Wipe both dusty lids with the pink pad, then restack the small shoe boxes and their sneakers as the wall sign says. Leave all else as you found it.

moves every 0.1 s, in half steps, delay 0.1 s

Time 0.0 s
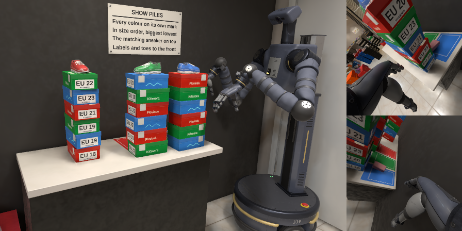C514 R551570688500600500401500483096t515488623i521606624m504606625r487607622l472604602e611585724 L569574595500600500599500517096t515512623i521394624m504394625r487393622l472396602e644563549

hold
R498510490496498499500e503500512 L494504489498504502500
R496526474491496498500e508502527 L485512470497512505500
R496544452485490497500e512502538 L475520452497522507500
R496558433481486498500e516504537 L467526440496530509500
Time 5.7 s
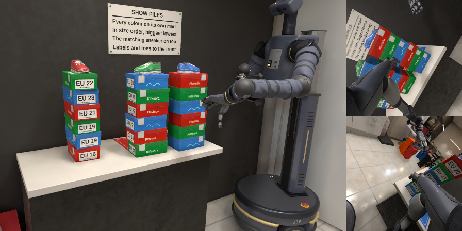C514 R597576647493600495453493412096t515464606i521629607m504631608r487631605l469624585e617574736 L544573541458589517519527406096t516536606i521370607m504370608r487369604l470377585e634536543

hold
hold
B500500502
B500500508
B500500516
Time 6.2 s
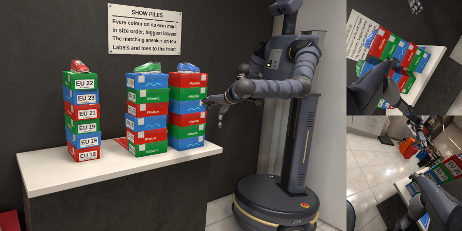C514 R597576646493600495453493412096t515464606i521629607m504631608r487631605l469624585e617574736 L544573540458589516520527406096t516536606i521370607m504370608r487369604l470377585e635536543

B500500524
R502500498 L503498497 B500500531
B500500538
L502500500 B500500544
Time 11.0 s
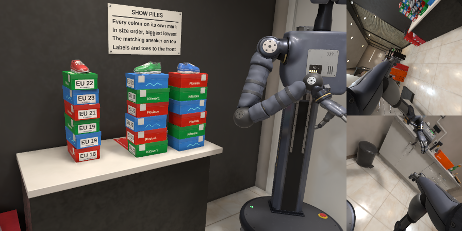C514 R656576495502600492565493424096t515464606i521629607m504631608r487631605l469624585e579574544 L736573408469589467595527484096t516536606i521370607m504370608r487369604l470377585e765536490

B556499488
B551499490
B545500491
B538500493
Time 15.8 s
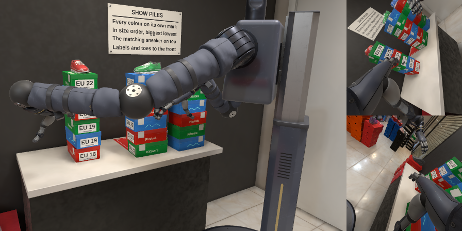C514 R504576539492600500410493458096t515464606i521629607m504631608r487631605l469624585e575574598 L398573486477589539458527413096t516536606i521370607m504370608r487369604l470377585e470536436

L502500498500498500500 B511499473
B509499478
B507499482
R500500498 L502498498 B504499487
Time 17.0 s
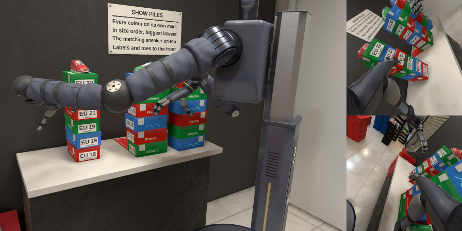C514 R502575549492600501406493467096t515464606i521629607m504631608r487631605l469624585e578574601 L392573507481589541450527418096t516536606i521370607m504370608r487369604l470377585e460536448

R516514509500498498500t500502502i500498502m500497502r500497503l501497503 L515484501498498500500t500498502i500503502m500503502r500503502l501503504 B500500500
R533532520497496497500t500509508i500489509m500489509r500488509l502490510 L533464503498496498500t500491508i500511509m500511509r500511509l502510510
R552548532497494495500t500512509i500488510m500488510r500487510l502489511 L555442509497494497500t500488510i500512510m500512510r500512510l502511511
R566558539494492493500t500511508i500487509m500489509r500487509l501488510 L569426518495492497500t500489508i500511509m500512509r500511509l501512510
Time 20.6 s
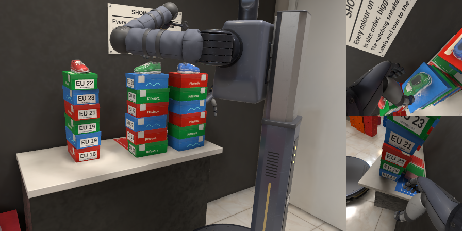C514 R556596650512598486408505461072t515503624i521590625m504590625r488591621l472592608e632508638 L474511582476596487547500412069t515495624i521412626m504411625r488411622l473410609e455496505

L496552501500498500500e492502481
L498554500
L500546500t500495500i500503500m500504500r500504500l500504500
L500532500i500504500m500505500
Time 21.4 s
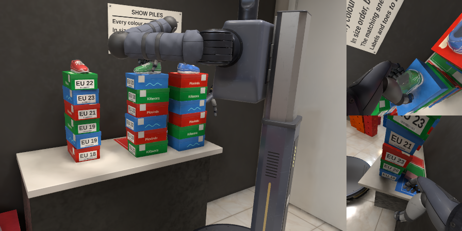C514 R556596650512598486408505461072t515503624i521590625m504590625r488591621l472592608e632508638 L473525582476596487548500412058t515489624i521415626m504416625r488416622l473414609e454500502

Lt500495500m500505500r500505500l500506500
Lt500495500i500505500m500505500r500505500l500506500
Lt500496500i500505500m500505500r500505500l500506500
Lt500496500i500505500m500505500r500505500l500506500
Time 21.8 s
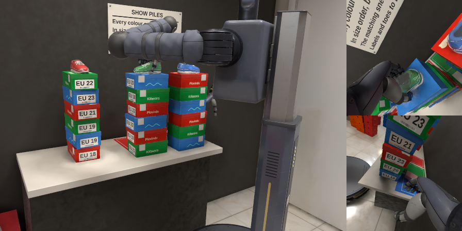C514 R556596650512598486408505461072t515503624i521590625m504590625r488591621l472592608e632508638 L473525582476596487548500412048t515484624i521421626m504422625r488422622l473422609e453500502

Li500505500m500505500r500505500l500506500
Lt500501500i500501500m500505500r500505500l500505500
Lm500505500r500505500l500505500
Lm500502500r500505500l500505500
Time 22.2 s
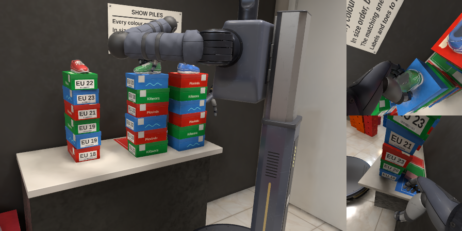C514 R556596650512598486408505461072t515503624i521590625m504590625r488591621l472592608e632508638 L473525582476596487548500412045t515485624i521423626m504427625r488428622l473429609e453500502

Lt500493499i500504499m500500499r500503500l499500500
Lt500486498i500507499m500500499l500498500
Lt501483498i500508499m500502499r500502500l500498500
hold
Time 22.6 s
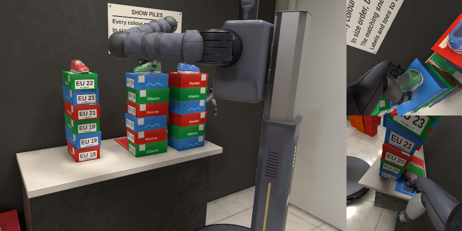C514 R556596650512598486408505461072t515503624i521590625m504590625r488591621l472592608e632508638 L473525582476596487548500412042t516482624i521424625m504427625r487429622l472429609e453500502

Li500509499m500504500r500503499l500501500
Lm500504499r500504499
hold
Lt500486497
hold
L500490498
L499480494500502500500
L496464474500508500500
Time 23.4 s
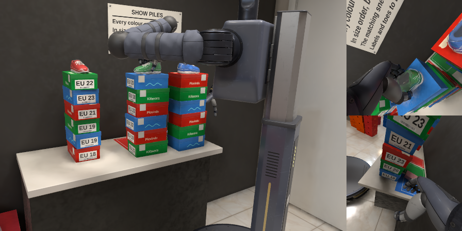C514 R556596650512598486408505461072t515503624i521590625m504590625r488591621l472592608e632508638 L473524582476596487547500412041t516482624i521425626m504428625r487430622l472430609e453499501

L493454448500514500500
L487456421502522500500
L485468403500530500500
L484490399500536500500
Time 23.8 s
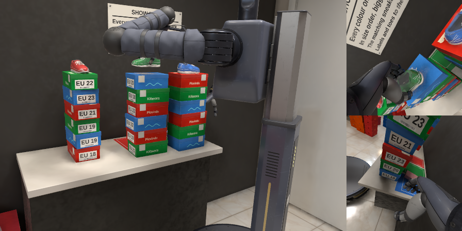C514 R556596650511598486408505461072t515503624i521590625m504590625r488591621l472592608e632508638 L471515569474596491535500406041t516482624i521425626m504428625r487430622l472430609e449498485

L488510406500538500500
L490530416498538500500e502532377
L492546424498538498500
L494558432500538498500
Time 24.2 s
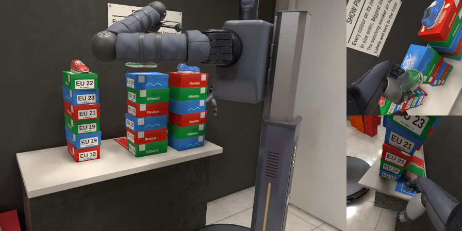C514 R556596650512598486408505461072t515503624i521590625m504590625r488591621l472592608e632508638 L468520547472596499503500400041t516482624i521425626m504428625r487430622l472430609e449506458

L493566438500538500500
L494572444500538500500t499485498
L493578448500538498500
L490584455498538498500
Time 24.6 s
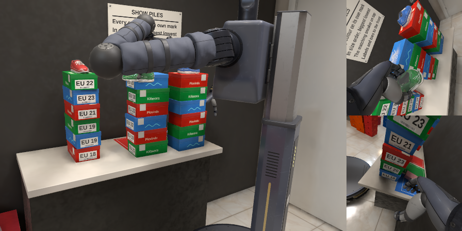C514 R556595650512598486408505461072t515503624i521590625m504590625r488591621l472592608e632508638 L467534536473596507477500403041t515483624i521425626m504428625r487430622l472430609e458514434

L489588459500538500500
L487592466500538500500
L484594471500538500500
L479598480500538500500
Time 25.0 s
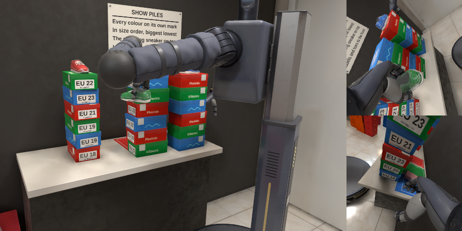C514 R556595650512598486408505461072t515503624i521590625m504590625r488591621l472592608e632508638 L465554528477596514450500413041t515483624i521425626m504428625r487430622l472430609e466517423

L475604489500536502500
L471604500500534502500
L467604509500532500500e490544537
L463602520500528500500e485548552
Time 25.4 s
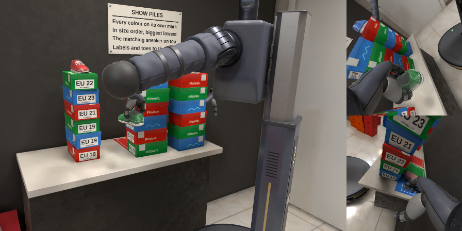C514 R556595650512598486408505461072t515503624i521590625m504590625r488591621l472592608e632508638 L459577526481596520429501430041t515483624i521425626m504428625r487430622l472430609e466525427

R500500500 L461598527498526502500
L458594534500524502500
L457592540500520502500
L458590542500518502500
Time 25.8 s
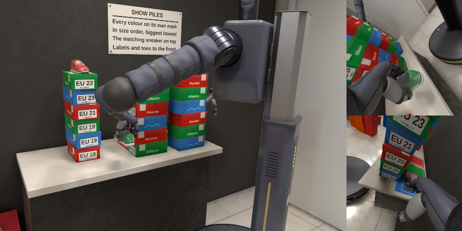C514 R556595650512598486408505461072t515503624i521590625m504590625r488591621l472592608e632508638 L450599533486596523417501445041t515483624i521425626m504428625r487430622l472430609e463538443

L460586541500514502500
L468570533500510502500
L480552521498506502500
L490526508
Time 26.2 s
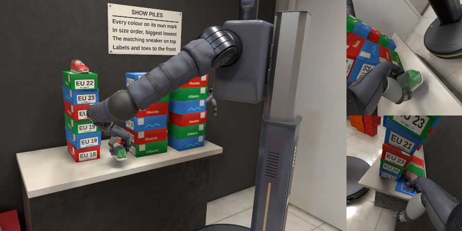C514 R556596650512598486408505461072t515503624i521590625m504590625r488591621l472592608e632508638 L442618542488596524411500454041t515483624i521425626m504428625r487430622l472430609e463546459

hold
L500498500
hold
L500502500
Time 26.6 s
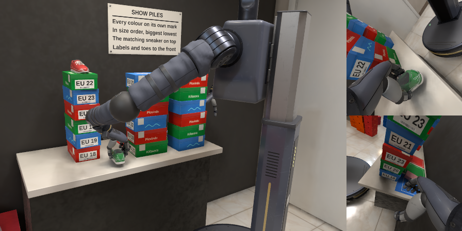C514 R556595650512598486408505461072t515503624i521590625m504590625r488591621l472592608e632508638 L442619542487596524411500454041t515483624i521425626m504428625r487430622l472430609e463546459

L500508500
L500516500t499489498i499507499m500502500r501503499
L500514500t500496500i500502500m500501500r500501500
L500508500t500501500i500499500m500499500r500499500l500499500
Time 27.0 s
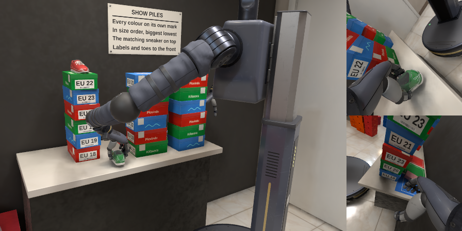C514 R556595650512598486408505461072t515503624i521590625m504590625r488591621l472592608e632508638 L442622542487596524411500454042t515483624i521425626m504428625r488430622l472430609e464548461

L500506500t500502500i500498500m500498500r500498500l500497500
Lt500503500i500497500m500496500r500496500l500496500
L500502500t500504500i500496500m500495500r500495500l500495500
Lt500510500i500489500m500487500r500487500l500483500
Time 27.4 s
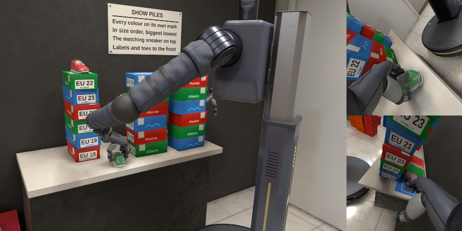C514 R556595650512598486408505461072t515503624i521590625m504590625r488591621l472592608e632508638 L442622542487596524411500453048t515486625i521422626m504425625r487427622l472426609e464548461

Lm500488500r500487500l501486500
Lr500489500
L500498500l501498500
L500482498e492486491
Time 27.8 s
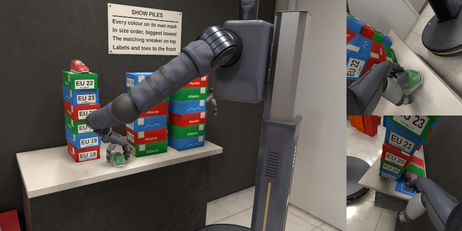C514 R556595650512598486408505461072t515503624i521590625m504590625r488591621l472592608e632508638 L442623542487596524411500453068t515495625i521412626m504412625r487413622l473412609e464548461

L500458498
L504432489500494498500l499499500
L509410478499488496500
L513402466499482494500
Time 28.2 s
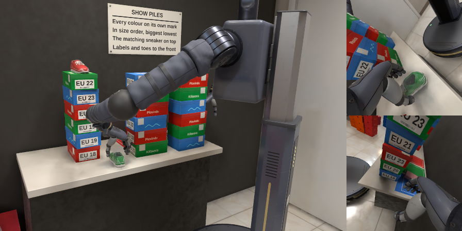C514 R556596650512598486408505461072t515503624i521590625m504590625r488591621l472592608e632508638 L442611540487596523413500451069t515495625i521412626m504412625r487412622l473410609e462542453

L519404457498478492500
L523406454500474492500e505448419
L525408456500470492500e510444422
L529406463500468490500e515448429
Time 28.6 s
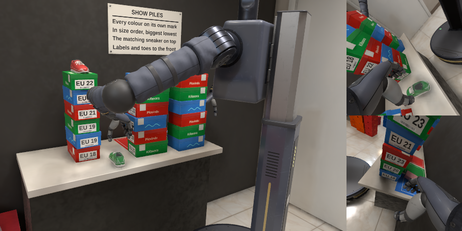C514 R556596650512598486408505461072t515503624i521590625m504590625r488591621l472592608e632508638 L447590531488597521424504436069t515495625i521412626m504412625r487412622l472410609e463530435

L533404471500468490500e517446437
L535402480500468490500
L537402492500468492500
L538404506500468492500
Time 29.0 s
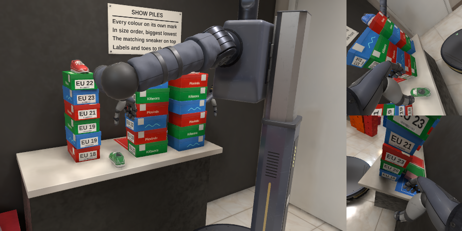C514 R556595650512598486408505461072t515503624i521590625m504590625r488591621l472592608e632508638 L454568525489598518442509419069t515495625i521412626m504412625r487412622l472410609e467519423

L539404518500468492500
L539408528503470493500
L538412535503472493500
L539416541501472494500
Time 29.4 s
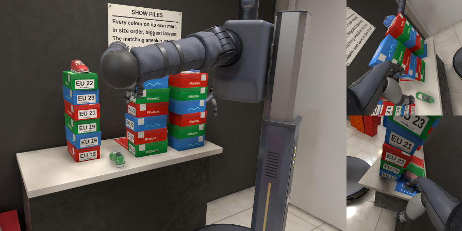C514 R556595650512598486408505461072t515503624i521590625m504590625r488591621l472592608e632508638 L463547530490598517464512408069t515495625i521412626m504412625r487412622l472410609e465514424

L541422546501472494500
L542426554501472494500e456486571
L544428560501472494500
L547432566498472492500
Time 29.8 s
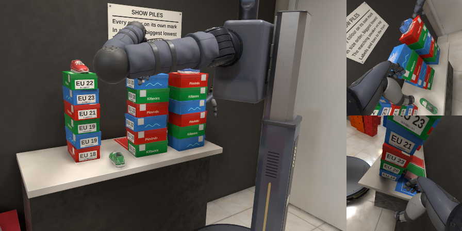C514 R556595650512598486408505461072t515503624i521590625m504590625r488591621l472592608e632508638 L472529541490598515484513402069t515495625i521412626m504412625r487412622l472410609e455511440

L550438569498472490500
L551444575499470488500
L554450578499470488500
L556458580499470486500
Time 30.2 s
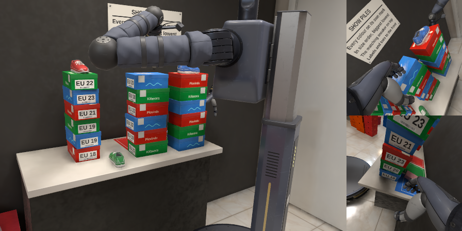C514 R556595650512598486408505461072t515503624i521590625m504590625r488591621l472592608e632508638 L483516557495599512507512401069t515495625i521412626m504412625r487412622l472410609e448503468

L558466582499470484500
L561476583499470484500
L561484585501470484500e526464613
L561490585502472481500e532470600
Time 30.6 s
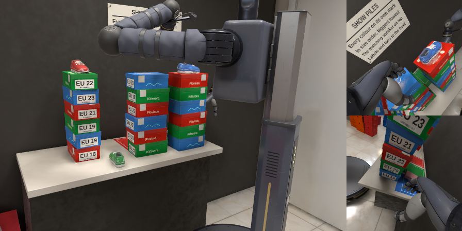C514 R556595650512598486408505461072t515503624i521590625m504590625r488591621l472592608e632508638 L497509575504599510531509405069t515495625i521412626m504412625r487412622l472410609e452494495

L561498583502472479500
L560506581504472479500
L560512581506474478500
L551514567504478481500
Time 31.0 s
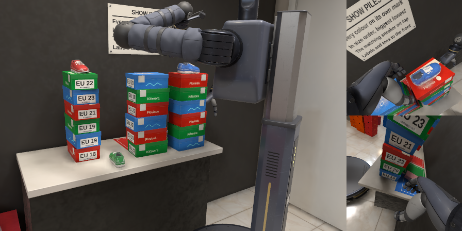C514 R556595650512598486408505461072t515503624i521590625m504590625r488591621l472592608e632508638 L511509594517597514552503414069t515495625i521412626m504412625r487412622l472410609e461492516

L539512547503484485500
L522508526504490491500
hold
hold
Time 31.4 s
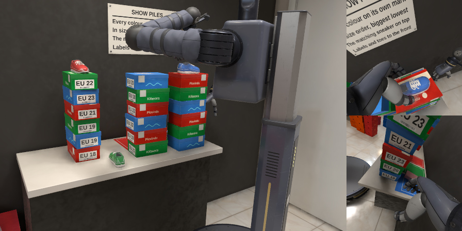C514 R556596650512598486408505461072t515503624i521590625m504590625r488591621l472592608e632508638 L518512604525595518561500421069t515495625i521412626m504412625r487412622l472410609e466494523

hold
L500524500500498500500
L502550502500496500500
L502554500
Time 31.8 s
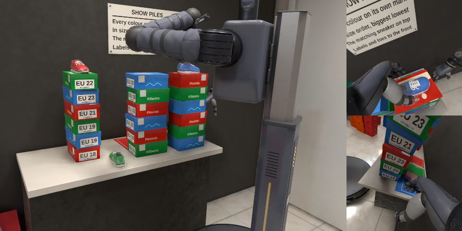C514 R556595650512598486408505461072t515503624i521590625m504590625r488591621l472592608e632508638 L519517604524595519562500422069t515495625i521412626m504412625r487412622l472410609e465497522

L500544498t500496500i500503500m500504500r500503500l500504500
L500532498r500504500e497512495
L500520500t500496500i500504500
L500510500t500497500i500501500
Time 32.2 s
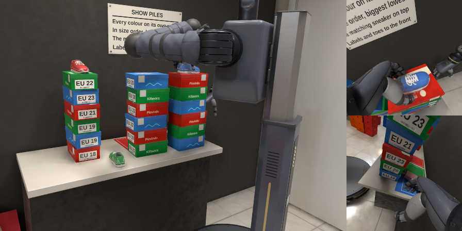C514 R556596650512598486408505461072t515503624i521590625m504590625r488591621l472592608e632508638 L519525604524595519562500422062t515492625i521415626m504415625r487415622l472414609e464500522

Lt500492500i500503500m500502500
Lt500498500i500501500m500501500
Lt500494500i500504500m500503500r500506500l500506500
Li500504500m500505500r500505500
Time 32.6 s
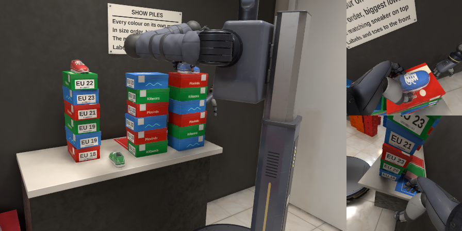C514 R556595650512598486408505461072t515503624i521590625m504590625r488591621l472592608e632508638 L519525604524595519562500422056t515487625i521417626m504417625r487416622l472414609e464501521

Li500504500m500505500r500505500l500506500
Lt500496500i500505500m500505500r500505500l500506500
Li500505500m500505500r500505500l500506500
Lt500501500i500506500m500501500r500506499l500506500
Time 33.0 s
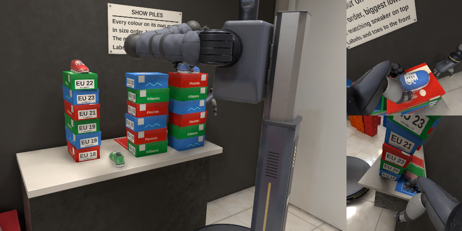C514 R556595650512598486408505461072t515503624i521590625m504590625r488591621l472592608e632508638 L519525604524595519562500422046t516484625i521423626m504423626r487423622l472424609e464501521

Lt500497499i500502499r500502499l500502500
Lt500490498i500503499m500501499
Lt500483497i500504499m500503499
Li500507499
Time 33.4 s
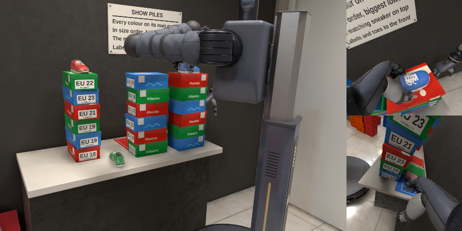C514 R556595650512598486408505461072t515503624i521590625m504590625r488591621l472592608e632508638 L519525604524595519562500422045t516483624i521423625m504423625r487424621l472426609e464501521

Lt500485498i500508499m500505499l501501500
hold
hold
hold
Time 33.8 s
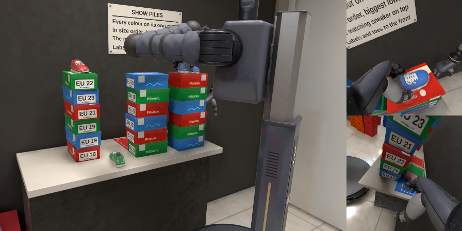C514 R556595650512598486408505461072t515503624i521590625m504590625r488591621l472592608e632508638 L519525604524595519562500422044t516482624i521423625m504423625r487424621l473427609e464501521

L497488497
L493478487
L480474463500502500500
L467474440500504500500
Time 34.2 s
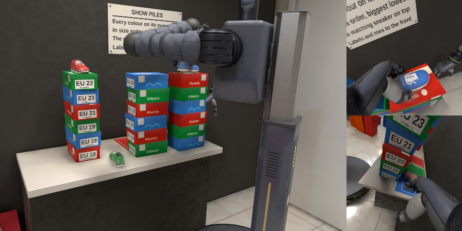C514 R556596650511598486408505461072t515503624i521590625m504590625r488591621l472592608e632508638 L517522600525595519562500421044t516482624i521423625m504423625r487424621l473427609e462499518

L454478420500504500500
L450484410500504500500
L448490409500506500500e457504403
L446494409498506500500
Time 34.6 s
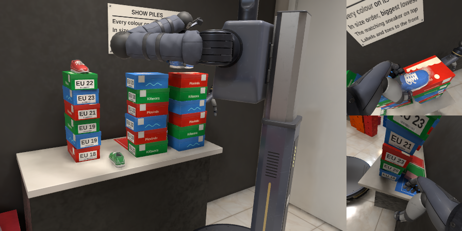C514 R556596650512598486408505461072t515503624i521590625m504590625r488591621l472592608e632508638 L506518581525595519559501419044t516482624i521423625m504423625r487424621l473427609e453500500

L444500410498504500500
L442506412500504500500
L439512415500506500500
L435518418
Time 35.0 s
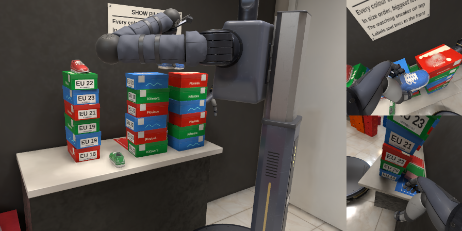C514 R556595650511598486408505461072t515503624i521590625m504590625r488591621l472592608e632508638 L493519562525595518556501417044t516482624i521423625m504423625r487424621l473427609e448506474

L435526424498504498500t499486497l499500500
L433534428498504498500
L429542435500504500500
L428548442
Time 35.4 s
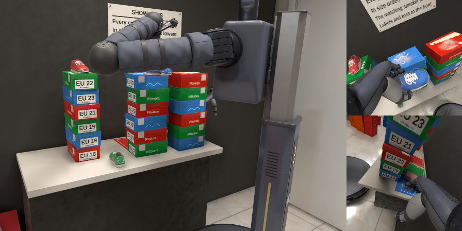C514 R556595650511598486408505461072t515503624i521590625m504590625r488591621l472592608e632508638 L478527546526595517554500416044t515482624i521424625m504423625r487424621l472426609e453512446

L427556448500502500500
L427562456e540502422
L428566462
L429570466
